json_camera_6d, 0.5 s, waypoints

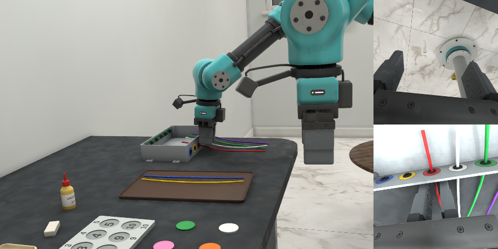R 59 42 1247, -2 97 25, 33 -23 92, 16. L 192 31 634, 8 97 21, 23 -23 95, 94. Camera 350, -8 -97 -21
{"right": {"position": [0.059, 0.042, 1.247], "rotation": [-0.944, -0.102, 0.314, 0.329, -0.230, 0.916], "gripper": 0.016}, "left": {"position": [0.192, 0.031, 0.634], "rotation": [-0.970, 0.022, 0.242, 0.231, -0.226, 0.946], "gripper": 0.094}}

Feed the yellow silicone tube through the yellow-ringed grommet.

{"right": {"position": [0.081, -0.026, 1.191], "rotation": [-0.981, 0.040, -0.191, -0.195, -0.202, 0.960], "gripper": 0.036}, "left": {"position": [0.192, 0.031, 0.634], "rotation": [-0.970, 0.022, 0.242, 0.231, -0.226, 0.946], "gripper": 0.094}}
